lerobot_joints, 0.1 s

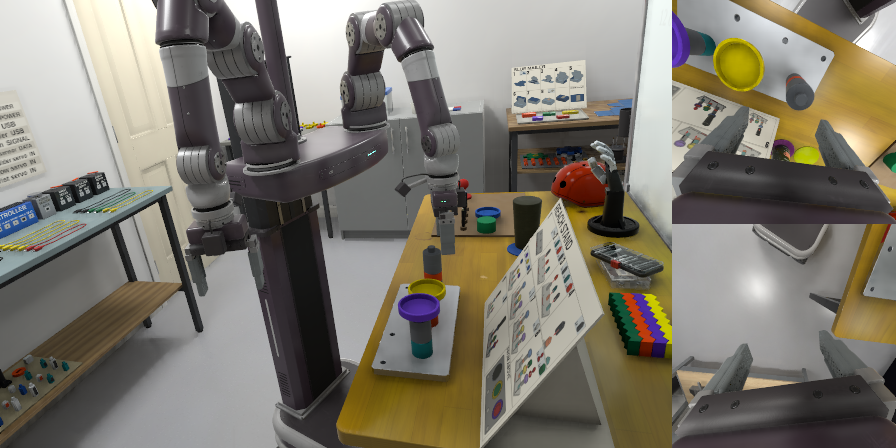R joints 66 28 12 132 -1 8 -14, 174 -445 982, 0 -1 -100, 78 62 0, 94. L joints -32 28 48 81 1 23 62, 384 -13 919, 1 -1 -100, -52 85 -1, 94. Torso joints 806. Base. Camera 814 -874 1364, -61 70 -37, 78 61 -13
{"right_j1.pos": 66.0, "right_j2.pos": 28.0, "right_j3.pos": 12.0, "right_j4.pos": 131.7, "right_j5.pos": -0.7, "right_j6.pos": 7.9, "right_j7.pos": -13.7, "right_grip.pos": 100, "left_j1.pos": -31.6, "left_j2.pos": 27.7, "left_j3.pos": 47.8, "left_j4.pos": 80.6, "left_j5.pos": 0.9, "left_j6.pos": 23.1, "left_j7.pos": 62.2, "left_grip.pos": 100, "t1.pos": 806.2, "forward.pos": 0.0, "left.pos": 0.0, "turn_left.pos": 0.0}

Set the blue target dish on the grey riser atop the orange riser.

{"right_j1.pos": 66.0, "right_j2.pos": 28.0, "right_j3.pos": 12.1, "right_j4.pos": 131.7, "right_j5.pos": -0.9, "right_j6.pos": 7.8, "right_j7.pos": -13.6, "right_grip.pos": 100, "left_j1.pos": -25.6, "left_j2.pos": 24.1, "left_j3.pos": 51.6, "left_j4.pos": 86.2, "left_j5.pos": -0.7, "left_j6.pos": 17.6, "left_j7.pos": 60.7, "left_grip.pos": 100, "t1.pos": 806.2, "forward.pos": 0.1, "left.pos": -0.1, "turn_left.pos": 0.0}
